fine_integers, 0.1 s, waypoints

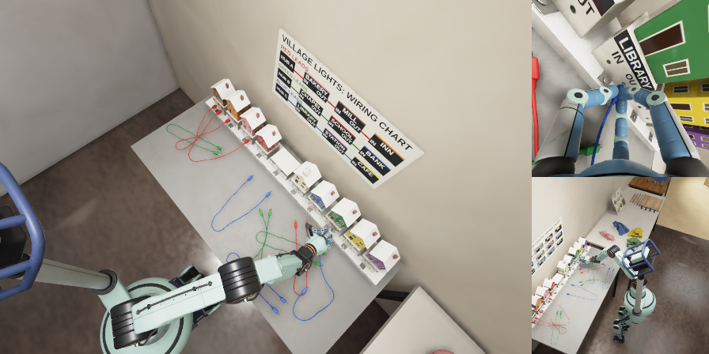R 702 -234 62, 86 -5 -50, 20 -88 44, 4, tips 0 -12 144, 4 3 143, -10 8 145. Base. Camera 322 -143 1247, 27 23 -93, 74 -67 5
70207,-23351,6205,24289,5810,13697,443,0,-1202,14426,446,310,14296,-1046,803,14480,0,0,0

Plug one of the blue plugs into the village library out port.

70406,-23312,6174,24285,5807,13708,36,-100,797,13126,-54,11,13996,954,-1396,12580,7,-41,2
